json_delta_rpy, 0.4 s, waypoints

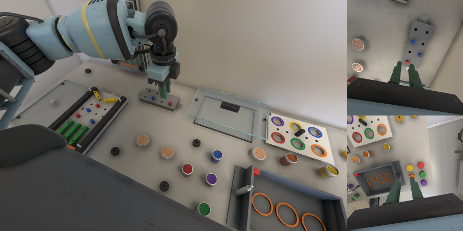R 373 -367 182, 0 0 -100, 0 -100 0, 26. L 521 197 87, 0 0 -100, 100 2 0, 20. Base. Camera 210 29 427, 55 24 -80, 40 -91 0

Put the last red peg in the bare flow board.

{"right": {"position": {"x": -0.2, "y": 0.2, "z": -0.1}}, "left": {"position": {"x": 10.2, "y": -12.4, "z": -19.8}, "rotation": {"roll": -0.2, "pitch": -0.3, "yaw": 0.0}}, "base": {"forward": -0.1, "left": -0.2, "turn_left": 0.0}}
